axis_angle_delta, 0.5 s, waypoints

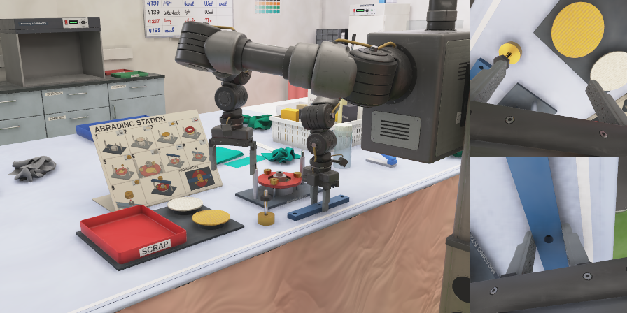R 405 -31 14, 0 -1 -100, -100 6 0, 36. L 518 234 172, 0 0 -100, 90 44 0, 110. Base. Camera -500 1137 596, 72 -64 -28, -67 -74 -2

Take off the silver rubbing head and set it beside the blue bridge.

right position: 0.0 0.0 0.8; rotation: -0.06 0.90 0.42 0.1; gripper: 5.8
left position: 0.0 0.0 0.0
base: 0.0 0.0 0.0
